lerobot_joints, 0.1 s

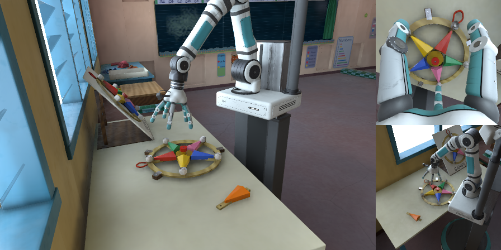R joints 11 5 134 0 29 126, 473 -79 216, 21 -4 -98, -72 -69 -13, 158, tips 0 -90 147, 86 -28 147, 53 73 147, -53 73 147, -85 -28 147. Torso joints 705. Base. Camera 1074 771 610, -58 -72 -37, -76 64 -5
{"j1.pos": 11.0, "j2.pos": 5.1, "j3.pos": 133.7, "j4.pos": 0.2, "j5.pos": 28.8, "j6.pos": 125.6, "grip.pos": 100, "thumb_x.pos": 0.0, "thumb_y.pos": -90.4, "thumb_z.pos": 146.8, "index_x.pos": 85.6, "index_y.pos": -28.1, "index_z.pos": 146.9, "middle_x.pos": 53.1, "middle_y.pos": 72.6, "middle_z.pos": 147.0, "ring_x.pos": -53.3, "ring_y.pos": 73.3, "ring_z.pos": 147.0, "little_x.pos": -85.3, "little_y.pos": -27.5, "little_z.pos": 146.7, "t1.pos": 705.4, "forward.pos": 0.0, "left.pos": 0.0, "turn_left.pos": 0.0}

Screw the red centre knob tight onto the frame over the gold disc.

{"done": true}
